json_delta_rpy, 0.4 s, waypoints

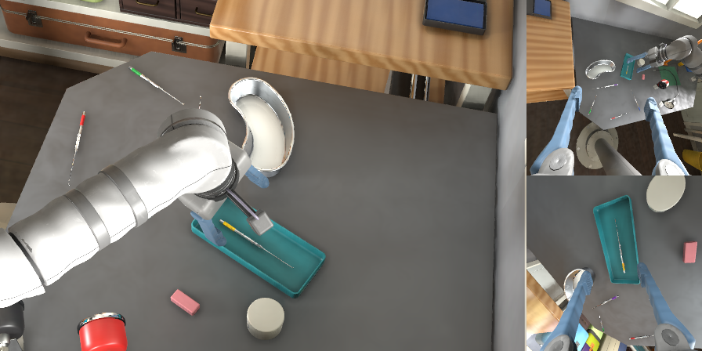R 604 -238 88, 22 28 -93, -56 -75 -36, 91. L 425 80 353, 48 -47 -74, -45 -86 26, 124. Camera 595 -855 1080, 4 56 -83, 100 1 6

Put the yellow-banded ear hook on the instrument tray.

{"right": {"position": {"x": -33.5, "y": -0.2, "z": 48.3}, "rotation": {"roll": 10.4, "pitch": -17.4, "yaw": -5.0}, "grip": 1.00}, "left": {"position": {"x": 0.0, "y": -0.1, "z": 0.0}, "rotation": {"roll": 0.1, "pitch": 0.0, "yaw": 0.1}}}
